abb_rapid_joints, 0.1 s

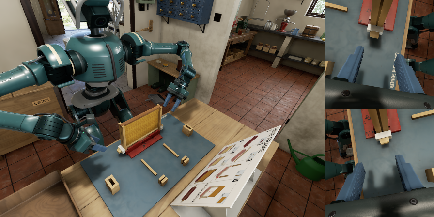R joints 78 82 -86 120 -66 60 -56, 369 -238 133, 5 60 -80, 100 -8 1, 50. L joints 88 64 -95 114 -66 59 -53, 400 160 136, -4 -59 -81, -100 7 0, 50. Torso joints 350. Base. Camera 811 -415 648, -50 63 -60, 75 66 7
T_ROB_R: MoveAbsJ [77.8,81.7,-85.9,120.1,-65.6,60.4,-56.5], vmax, fine, tool0;
T_ROB_R: g_MoveTo 49.7;
T_ROB_L: MoveAbsJ [87.7,64.0,-95.1,114.1,-65.6,59.4,-53.2], vmax, fine, tool0;
T_ROB_L: g_MoveTo 49.7;
Set_torso [349.8];
Set_base [0.0,0.0,0.0];

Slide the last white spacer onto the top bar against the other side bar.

T_ROB_R: MoveAbsJ [78.4,82.8,-85.1,120.0,-64.4,62.1,-57.2], vmax, fine, tool0;
T_ROB_L: MoveAbsJ [88.4,65.2,-94.4,114.5,-64.6,61.0,-53.6], vmax, fine, tool0;
Set_base [0.1,0.0,0.0];
